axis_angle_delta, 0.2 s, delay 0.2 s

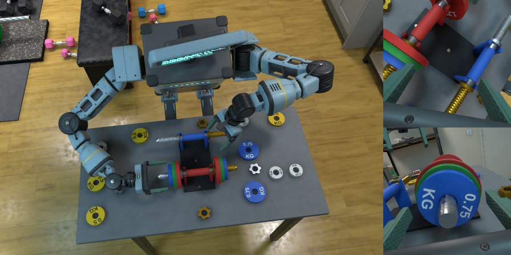R 490 -150 885, 0 100 -1, 100 0 -1, 110. L 395 82 997, 11 -45 -89, -92 -39 9, 96. Base. Camera 983 -60 2151, -49 3 -87, 12 99 -2

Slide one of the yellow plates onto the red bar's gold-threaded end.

right position: 0.0 -0.4 0.0
left position: -2.7 -5.0 -0.4; rotation: 0.91 0.28 0.30 17.6
base: 0.0 0.0 0.0
